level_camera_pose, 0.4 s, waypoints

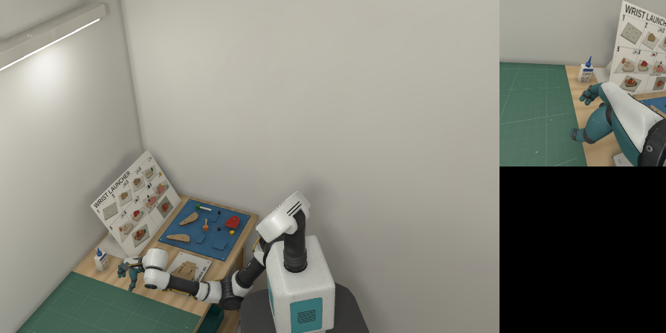R -457 1388 1145, -35 92 -17, -59 -7 81, 60, tips 15 9 124, 24 84 125, 6 84 126, -10 40 66, -21 39 60. Base. Camera 1450, 0 59 80, 100 -1 0
R386847536465592483441493581060t500500500i500500500m500500500r500500500l500500500 B500500500

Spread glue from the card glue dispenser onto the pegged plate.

R375847551437577497488494599060i500501500r500500499 B500500501
